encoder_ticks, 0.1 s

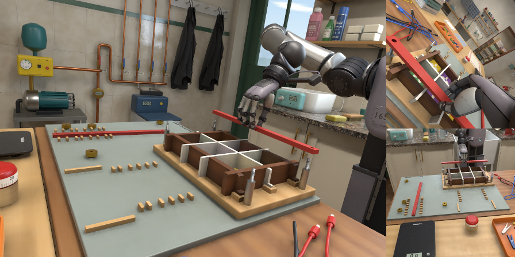R joints 148 63 35 135 69 58 -107, 437 -166 128, 0 0 -100, 100 0 0, 14, tips 13 26 105, 18 52 105, 3 52 105, -10 59 102. Torso joints 755. Base. Camera 917 269 261, -54 -80 -25, -84 53 12
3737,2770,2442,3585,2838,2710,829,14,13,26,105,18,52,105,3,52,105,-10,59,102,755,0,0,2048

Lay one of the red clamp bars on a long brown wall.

3727,2780,2435,3580,2831,2692,822,0,13,39,101,17,45,103,3,47,103,-10,59,102,755,0,0,2048
